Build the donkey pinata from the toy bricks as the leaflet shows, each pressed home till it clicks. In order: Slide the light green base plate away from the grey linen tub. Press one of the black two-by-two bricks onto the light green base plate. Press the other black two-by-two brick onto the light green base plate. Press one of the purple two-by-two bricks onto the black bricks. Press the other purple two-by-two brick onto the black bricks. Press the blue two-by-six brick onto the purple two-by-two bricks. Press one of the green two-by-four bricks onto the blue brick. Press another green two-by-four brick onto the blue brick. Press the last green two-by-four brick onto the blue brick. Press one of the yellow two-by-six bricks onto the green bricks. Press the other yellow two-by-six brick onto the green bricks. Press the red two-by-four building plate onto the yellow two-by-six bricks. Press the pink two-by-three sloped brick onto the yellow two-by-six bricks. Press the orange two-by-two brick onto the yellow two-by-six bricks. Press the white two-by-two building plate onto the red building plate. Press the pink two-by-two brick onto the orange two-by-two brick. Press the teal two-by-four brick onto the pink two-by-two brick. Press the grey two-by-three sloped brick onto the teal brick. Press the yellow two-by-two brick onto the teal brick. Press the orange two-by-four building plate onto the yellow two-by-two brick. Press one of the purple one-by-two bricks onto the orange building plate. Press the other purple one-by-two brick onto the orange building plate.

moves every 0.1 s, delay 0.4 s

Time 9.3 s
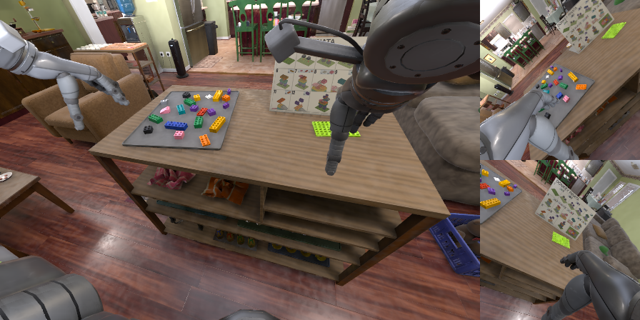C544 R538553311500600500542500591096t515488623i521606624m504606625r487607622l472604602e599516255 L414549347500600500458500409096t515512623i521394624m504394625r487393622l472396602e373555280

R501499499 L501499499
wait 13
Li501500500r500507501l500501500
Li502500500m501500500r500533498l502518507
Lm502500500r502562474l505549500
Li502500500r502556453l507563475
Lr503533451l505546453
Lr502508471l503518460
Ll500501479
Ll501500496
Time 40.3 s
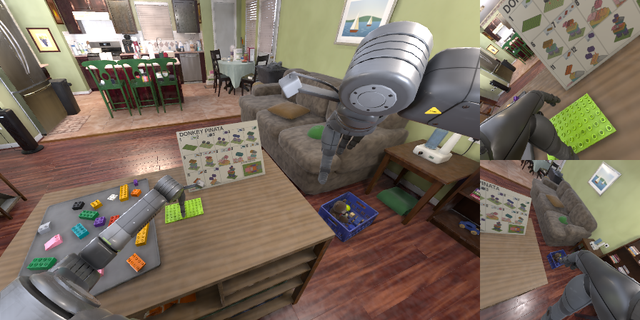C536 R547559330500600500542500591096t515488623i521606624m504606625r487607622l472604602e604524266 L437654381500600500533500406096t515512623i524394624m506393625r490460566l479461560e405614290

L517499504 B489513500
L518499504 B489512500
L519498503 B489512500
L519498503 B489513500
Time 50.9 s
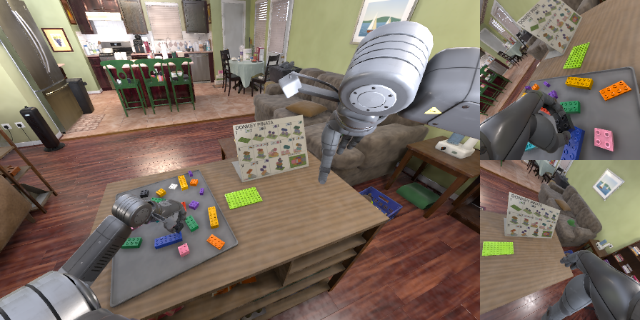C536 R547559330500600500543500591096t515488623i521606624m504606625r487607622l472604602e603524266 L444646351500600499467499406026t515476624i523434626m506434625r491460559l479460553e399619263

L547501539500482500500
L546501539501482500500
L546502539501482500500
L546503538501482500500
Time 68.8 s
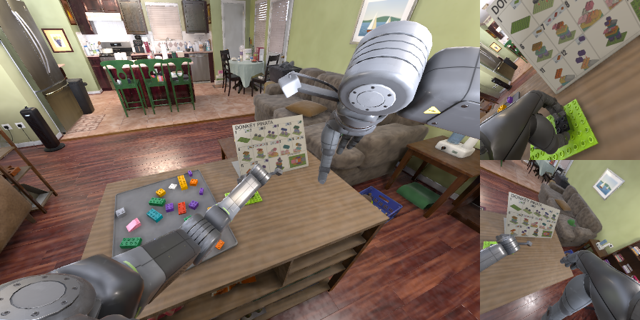C536 R546559330500600500542500591096t515488623i521606624m504606625r487607622l472604602e602524266 L511659403500600501537501407026t514476624i524436625m506435625r490457556l478458551e472611315

Lt501493499i499504499m500503499
Lt500501500i500499500m500499500
L500498499t500501500i500499500m500499500
L500497499t500502500i500498500m500498500
L500495499t500502500i500498500m500498500
L498490498t500505500i500493500m500494500r500501501l500501501
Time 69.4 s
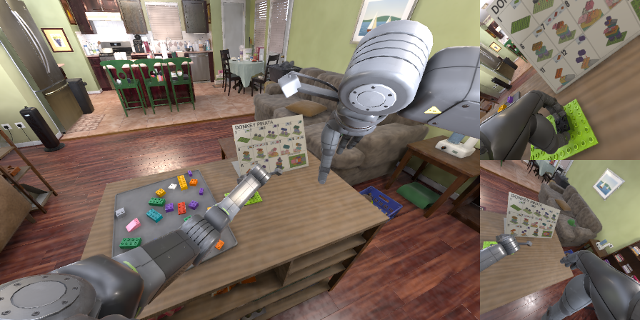C536 R546559330500600500542500591096t515488623i521606624m504606625r487607622l472604602e602524265 L510659402500600500537500407027t514477624i524436626m507434625r490457556l478458551e472611315

L494485497t501509500i500487500m500489500r500502504
L480481494i500487500m500489500l501502505
L465480492t501505500r500501507l500501503
L451483488500501500500l501502506
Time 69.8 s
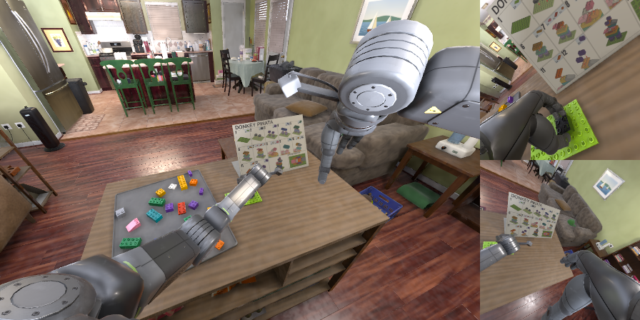C536 R546559330500600500542500591096t515488623i521606624m504606625r487607622l472604602e602524265 L510658402500600500537500407032t514479624i524433626m507432625r490457556l478458551e472611315

L444489486r500500504
L441494485m500499500r500500502l501501504
L441496486t500499500r500500502e451511486
L442497486499501500500
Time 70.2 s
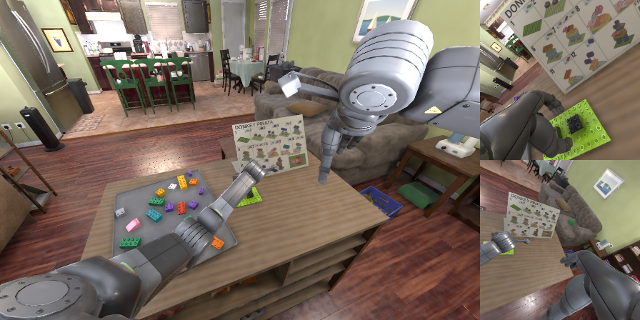C536 R546559330500600500543500591096t515488623i521606624m504606625r487607622l472604602e602524265 L504652400500600501537501407052t515487624i524420626m507421625r490459561l478460554e465614313

L442496486
L442496485
L442496485
L442497485500501501500
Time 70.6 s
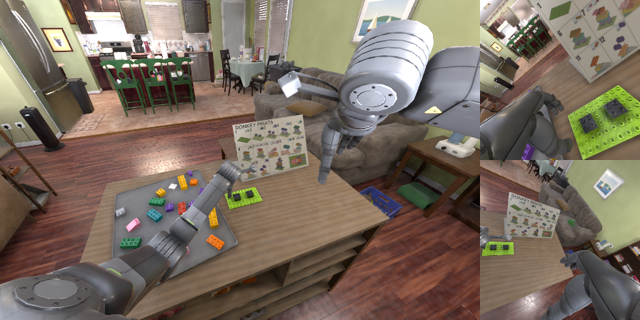C536 R546559330500600500542500591096t515488623i521606624m504606625r487607622l472604602e602524265 L482649395500600501536501407054t515488624i524419626m507419625r490459565l479461559e447621308

L442496485
L441497485
L442498486
L445502486500501500500
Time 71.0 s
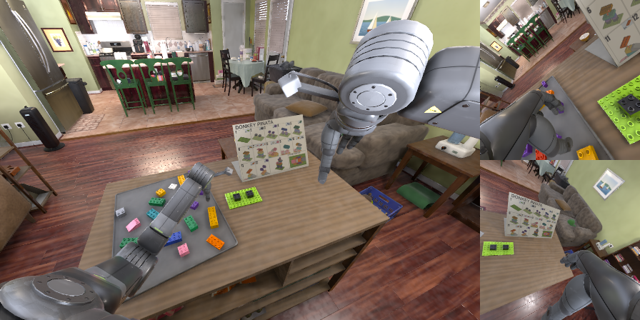C536 R546559330500600500542500591096t515488623i521606624m504606625r487607622l472604602e602524265 L459648390501600500535500406053t515487624i524419626m507419625r490459566l479461559e430622300

L452506488
L467511491
L482513495
L494510497
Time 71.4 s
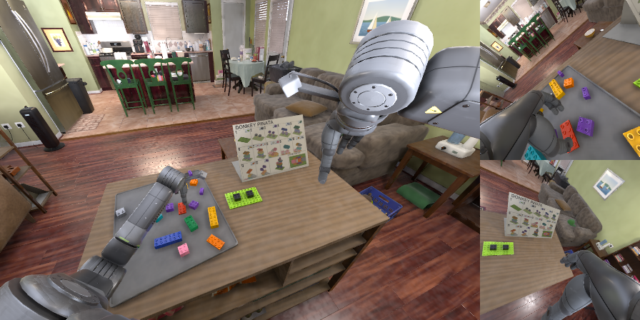C536 R547559330500600500542500591096t515488623i521606624m504606625r487607622l472604602e603524265 L436648384500600500534500406053t515487624i524419626m507419625r490459566l479461559e414620291

hold
hold
hold
hold
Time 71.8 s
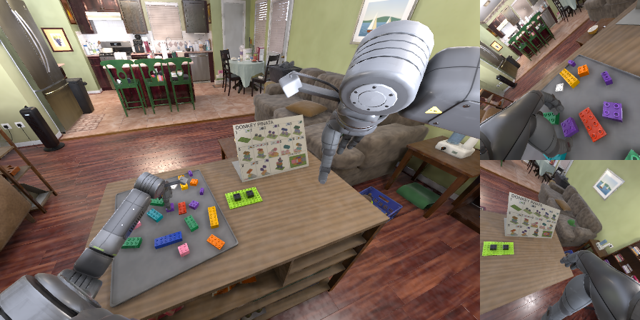C536 R547559330500600500542500591096t515488623i521606624m504606625r487607622l472604602e603524266 L422651381500600500533500406053t515487624i524419626m507419625r490459566l479461559e407619284

hold
hold
L501499499
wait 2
L501505500t500495500i500505500m500505500
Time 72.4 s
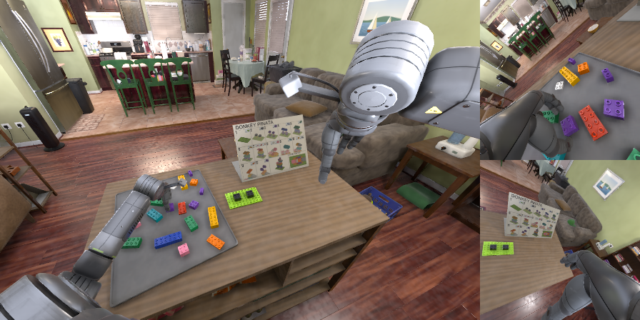C536 R547559330500600500543500591096t515488623i521606624m504606625r487607622l472604602e603524265 L421653381500600500533500406053t515487624i524419626m507419625r490459566l479461559e406619283

L501511500
L501513499t500495500i500505500m500505500e501501498
L501511499t500496500i500506500m500505500e500500498
Lt500496500i500506500m500505500
Lt500496500i500506500m500505500
Lt500496500i500506500m500505500
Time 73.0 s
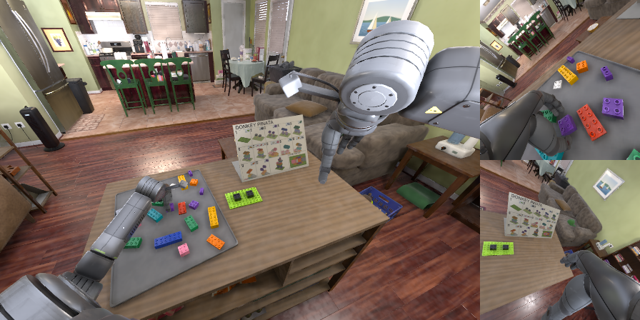C536 R547559330500600500542500591096t515488623i521606624m504606625r487607622l472604602e603524266 L422656381500600500533500406045t515483624i524423626m507423625r490459566l479461559e407620283

Lt500496500i500506500m500505500
Lt500496500i500506500m500505500
L501498499t500499500i500507500m500505500
L502491500t500498500i500502499m499500500
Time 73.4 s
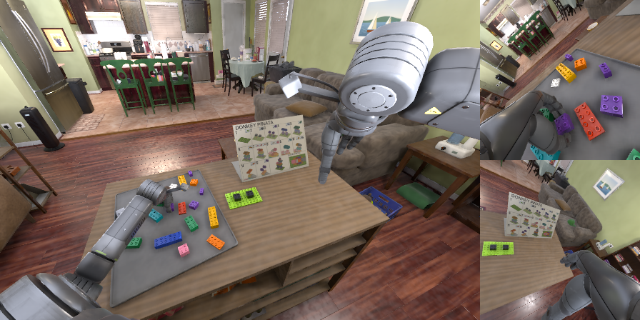C536 R547559330500600500542500591096t515488623i521606624m504606625r487607622l472604602e603524266 L422658381500600500533500406035t515479624i524430626m507429625r490459566l479461559e407620282

L506484500t501491498i499504498m500502499r500500499l500500499
L518477503t502483496i499506498m500504498r500500497l500500498
L532477505t502481495i499509497m500507497l501500497
L546481508r500500497
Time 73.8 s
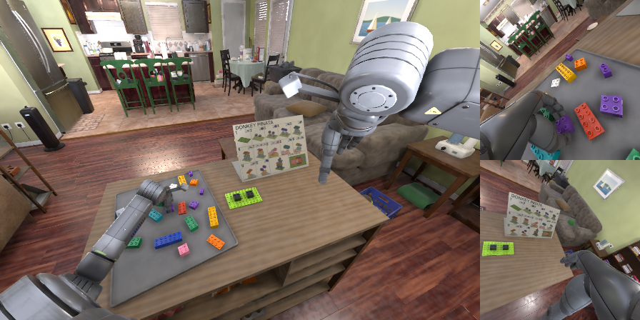C536 R547559330500600500542500591096t515488623i521606624m504606625r487607622l472604602e603524266 L422658381500600500533500406029t515478625i524435626m507434626r490459566l479461559e407620282

L553487510i498511497m499509497r500500497l501499497
L558491511500501500500
L557494511t501482496r500500497l500500498
L557495511m500508497r500500497l500500498
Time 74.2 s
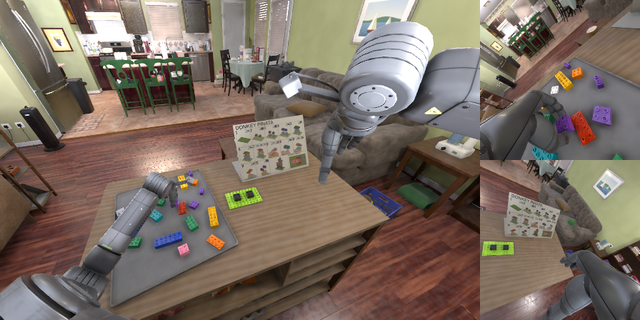C536 R547559330500600500543500591096t515488623i521606624m504606625r487607622l472604602e603524266 L430650383500600500533500406027t515476624i524435626m507433625r490459563l479461557e409620286

L556495510
L557494510500501500500r500499497l500499498
L558494510
L557495510
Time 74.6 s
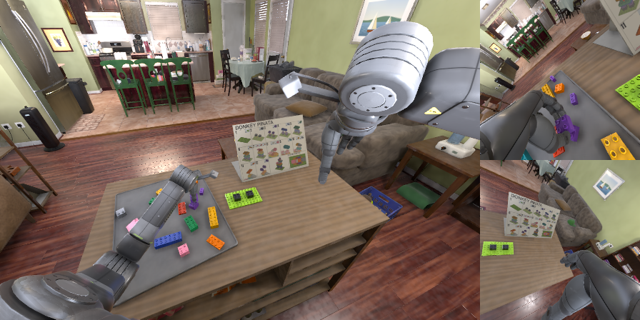C536 R547559330500600500543500591096t515488623i521606624m504606625r487607622l472604602e603524265 L452648387500600500533500406027t515476624i524435626m506434625r490459560l479461554e422622296

L556497510501501499500t502482495r499499499l500499499
L553501509
L547505508500501500500
L532510505
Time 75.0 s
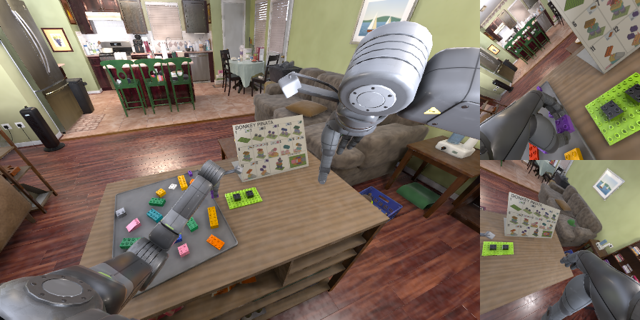C536 R546559330500600500543500591096t515488623i521606624m504606625r487607622l472604602e603524265 L474646392500600500532500405027t515476624i524435626m507434625r491459557l479460552e438622304

L518512503e512497504
L506510500
hold
hold
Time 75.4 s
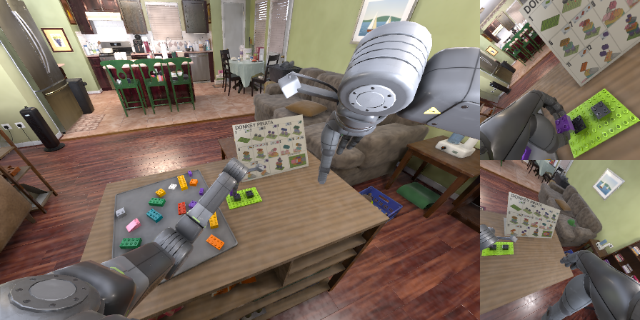C536 R546559330500600500543500591096t515488623i521606624m504606625r487607622l472604602e602524265 L493647396500600500531500405027t515476624i524435626m507434625r490458557l478459551e453619310

hold
hold
L499500500500497500500
L499501501500494500500
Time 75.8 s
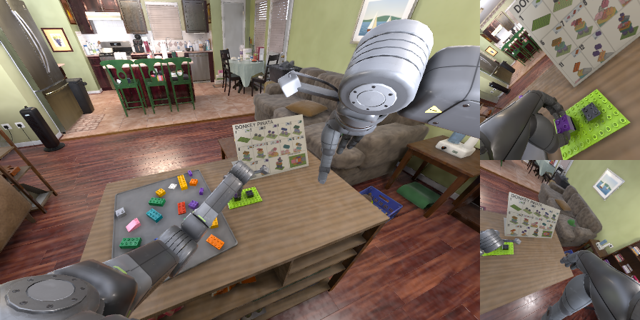C536 R546558330500600500542500591096t515488623i521606624m504606625r487607622l472604602e602524265 L496651396500600500531500405027t515476624i524435626m507434625r490458557l478459551e456618311

L499502501
L500503501
L499502500501499500500
L500501499
hold
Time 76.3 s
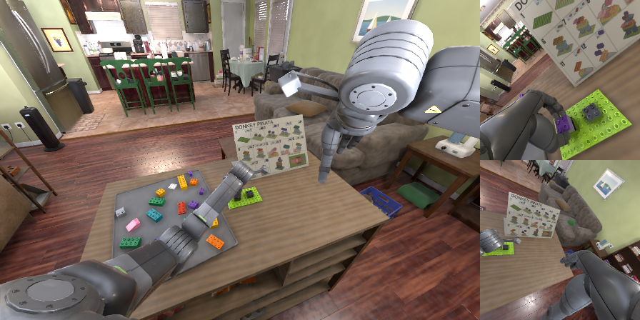C536 R546559330500600500542500591096t515488623i521606624m504606625r487607622l472604602e602524265 L496651397500600500534500406027t515476624i524435626m507434625r490458557l478459551e457618311

hold
L500500499
Lt503479494i499511497m499509497r500499499l500499500
L500502499t503474492i498513496m499511496
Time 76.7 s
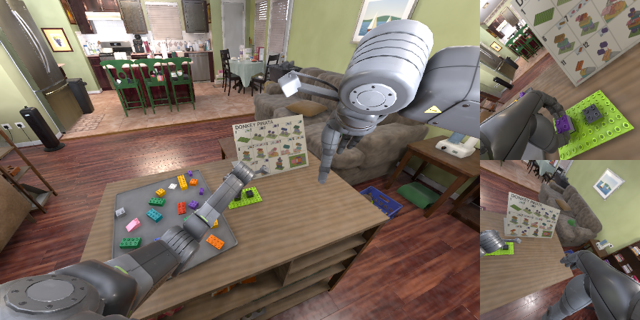C536 R546559330500600500542500591096t515488623i521606624m504606625r487607622l472604602e602524265 L495652397500600500537500407027t515476624i524435626m507434625r490458557l478459551e458618311

L500503499
L500505499i498514496
L499507498
L499507498
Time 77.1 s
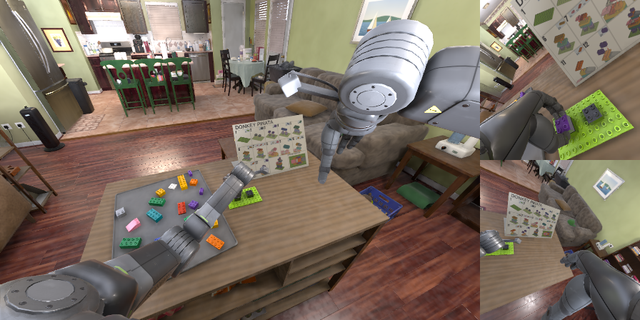C536 R546559330500600500542500591096t515488623i521606624m504606625r487607622l472604602e602524265 L496653397500600500537500407026t515476624i524435626m506434625r490457556l478458551e458618311

L499506499
L500506499
hold
L499504498
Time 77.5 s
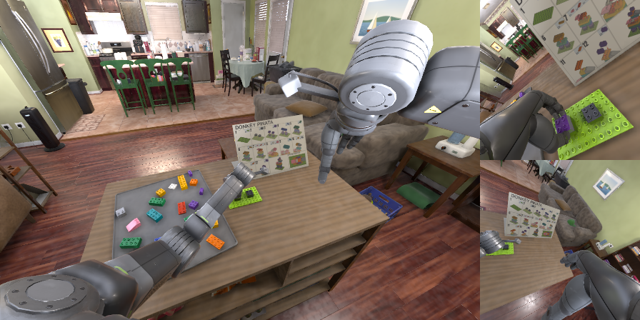C536 R546559330500600500542500591096t515488623i521606624m504606625r487607622l472604602e602524266 L496654398500600501537501407026t514476624i524435626m506434625r490457556l478458551e458618311

L499503498
L499502498
L500501498
L500500498
hold
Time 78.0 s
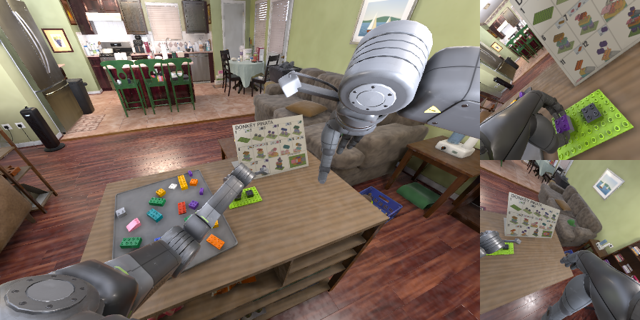C536 R546559330500600500543500591096t515488623i521606624m504606625r487607622l472604602e602524266 L496654398500600501537501407026t514476624i524435626m506434625r490457556l478458551e458618311

hold
Lt502487497i499507498m500506498
L499499499t500500499i500501500m500501500
Lt500501500i500499500m500499500
Lt500501500i500498500m500498500
L500497499t500501500i500497500m500497500
L500495498t500502500i500497500m500497500
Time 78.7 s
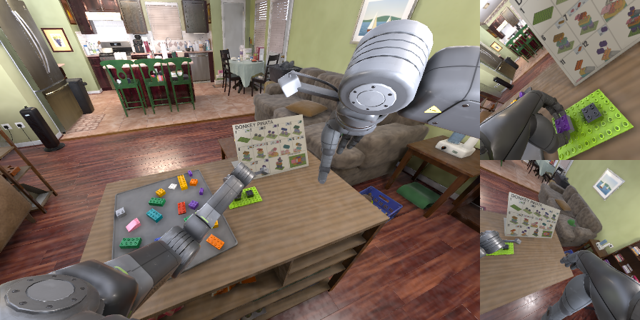C536 R546559330500600500542500591096t515488623i521606624m504606625r487607622l472604602e602524265 L496653397500600501537500407026t514476624i524435626m506434625r490457556l478458551e458618311

L499491498t500507500i500490500m500492500r500501504l501502502
L496488498500501500500t500510500i500487499m500488500l500501503
L486484496500503500500t501507500r500502507l501502505
L475482493500507500500l500501503
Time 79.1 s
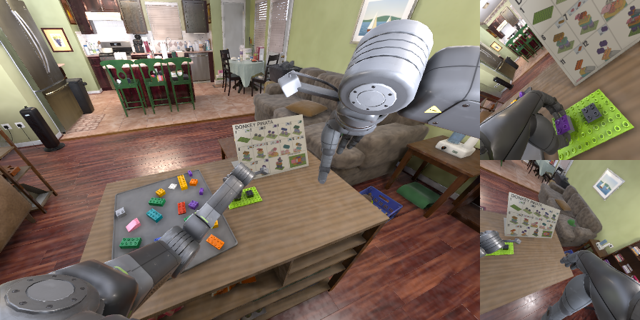C536 R546559330500600500542500591096t515488623i521606624m504606625r487607622l472604602e602524265 L495653397500600500537500407031t514479624i524433626m506432625r490457556l478458551e458618311

L467485490500512500500r500499503
L466491490500516500500r500500502l500500502
L465496490500519500500r500500502
L466498491500519500500
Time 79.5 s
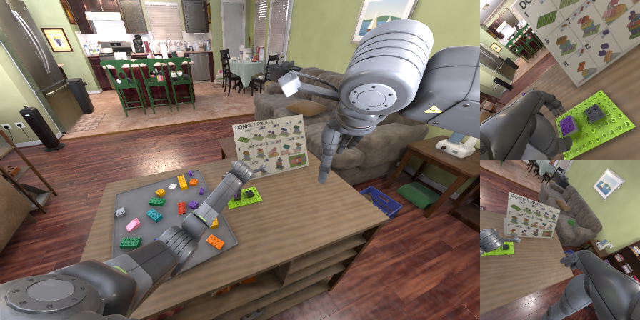C536 R546559330500600500542500591096t515488623i521606624m504606625r487607622l472604602e602523265 L493649397500600500535500406051t514487624i524421625m506421625r490459560l478459554e456618311

L465499491500519500500l500500502
L466499490500519500500r500501501e454493488
L465500490500519500500e455491487
L466500490500519500500
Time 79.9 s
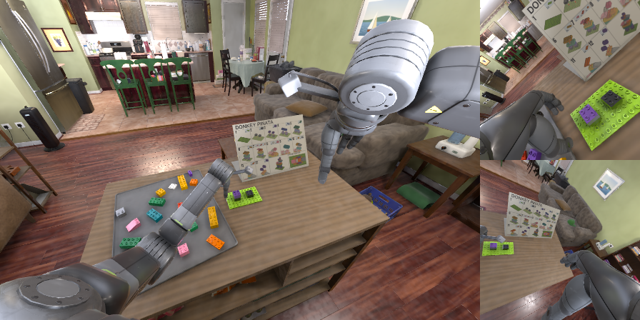C536 R546558330500600500542500591096t515488623i521606624m504606625r487607622l472604602e602524265 L481646393500600500516500401054t515488624i524419625m506419625r490459564l478460557e441620307

L466502490499519500500l501501501
L466502490500519500500
L467505491500517500500
L470508492500514499500
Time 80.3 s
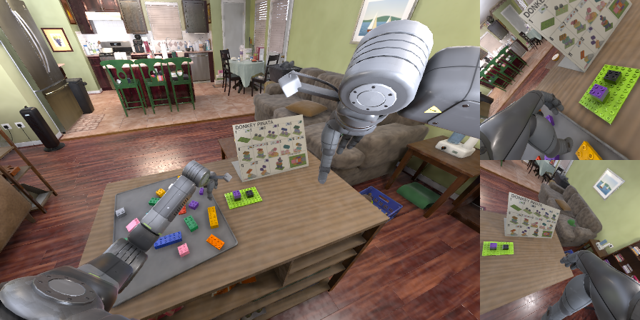C536 R546559330500600500542500591096t515488623i521606624m504606625r487607622l472604602e602524265 L467646390500600501490500400054t515488624i524419625m506419625r490460566l478460559e423619302

L479512494500509500500
L487514495500504500500
L495510497
hold
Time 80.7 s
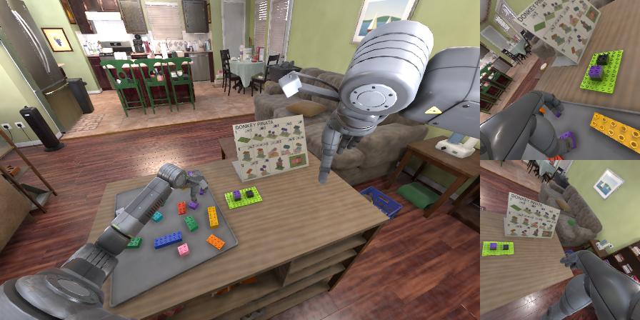C536 R547559330500600500542500591096t515488623i521606624m504606625r487607622l472604602e603524265 L454648386500600500466500406054t515488624i524419625m506419625r490460566l479461560e409614296

hold
hold
L500505499t500497500i499503500m500503500
L500511498t500495500i499505500m500505500
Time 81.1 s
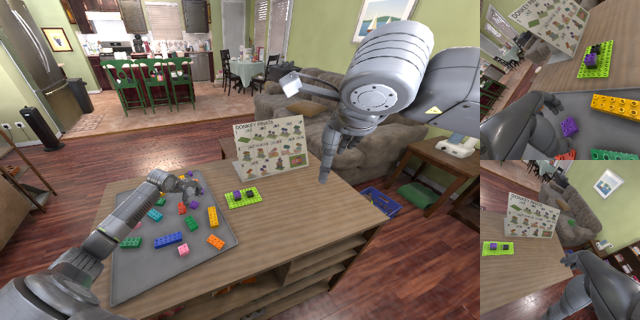C536 R547559330500600500542500591096t515488623i521606624m504606625r487607622l472604602e603524265 L448653385500600500458500409054t515488624i524419625m506419625r490460566l479461560e405613293

L500514498t500495500
L501511498t500496500i500504500m500505500
L501506499t500496500i500504500m500505500
Li500504500m500505500
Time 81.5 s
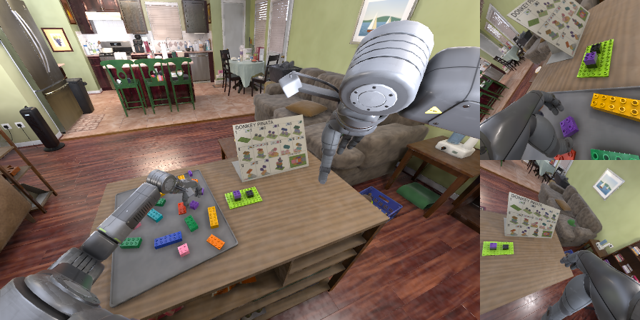C536 R547559330500600500542500591096t515488623i521606624m504606625r487607622l472604602e603524265 L447654385500600500458500409051t515487624i524420625m506420625r490460566l479461560e405613293

Lt500496500i500504500m500505500
L500498499t500496500i500504500m500505500
Lm500505500
L500497499t500496500i500504500m500505500
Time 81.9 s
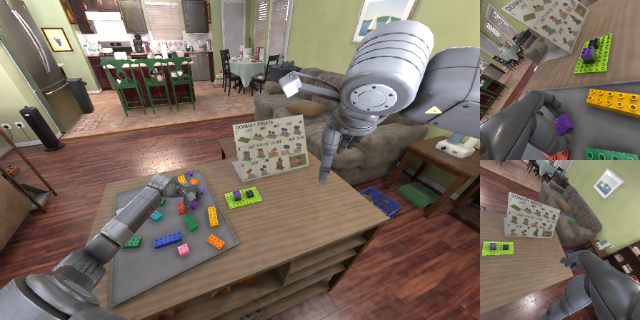C536 R547559330500600500542500591096t515488623i521606624m504606625r487607622l472604602e603524265 L448658385500600500458500409040t515481624i523426625m506427625r490460566l479461560e406614292

L502490500t499496500m500505500
L506482501500499500500t499501500i500503500m500499500
L519475504500496500500i500504501m500499500
L534475507499492500500t500501500
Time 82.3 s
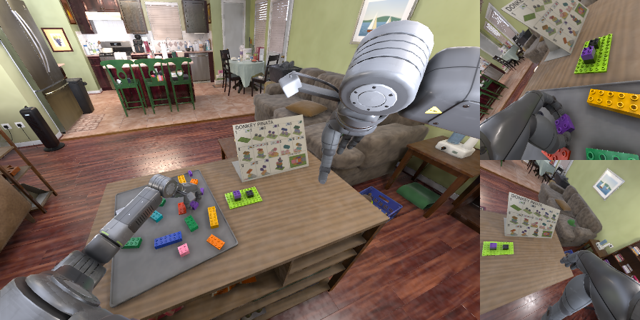C536 R547559330500600500542500591096t515488623i521606624m504606625r487607622l472604602e603524265 L447658385500600500458500409031t516478624i523430625m506433625r490460566l479461560e406614292

L547478510500487500500i500502500
L553483513500482500500t501491499i500502499m500504499l500500499
L555487513500479500500t501484497i499504498m500507498r500500497l500500497
L555489513500479500500t502480495i499507497m500509496l501500497
